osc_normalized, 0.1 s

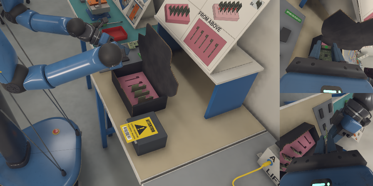R 475 -60 162, 11 77 -63, -18 64 75, 12. L 522 5 132, 86 -20 -47, 20 -72 67, 37. Base. Camera 424 -867 794, 14 68 -72, 99 -15 4

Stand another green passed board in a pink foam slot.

[0.004, 0.028, -0.025, 0.000, 0.000, 0.000, 0.74, 0.000, 0.000, 0.000, 0.000, 0.000, 0.000, 0.40, 0.000, 0.000, 0.000]
